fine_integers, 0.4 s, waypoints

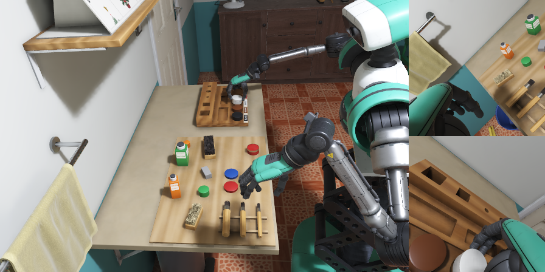R 568 -407 56, 12 0 -99, 99 4 12, 44, tips 16 13 125, 24 71 125, 5 72 126, -10 43 55, -22 42 50. L 334 419 263, 0 -1 -100, -100 2 0, 41, tips 16 -22 124, 21 -67 125, 4 -90 125, -12 -91 122, -27 -92 108. Base. Camera 286 1014 857, 26 -77 -58, -96 -26 -8
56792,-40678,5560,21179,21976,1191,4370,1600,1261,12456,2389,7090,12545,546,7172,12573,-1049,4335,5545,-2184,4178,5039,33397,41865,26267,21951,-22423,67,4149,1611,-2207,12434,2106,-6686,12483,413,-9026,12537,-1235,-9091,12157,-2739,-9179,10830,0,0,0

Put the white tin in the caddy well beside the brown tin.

56299,-40681,4828,21171,21979,1188,2922,1707,4070,11859,2270,5714,12207,532,5773,12110,-1074,4370,5518,-2138,4174,5038,33402,41861,26268,21984,-22399,119,4117,1603,-2192,12435,2107,-6672,12479,407,-9002,12532,-1241,-9124,12160,-2728,-9214,10847,26,-17,3
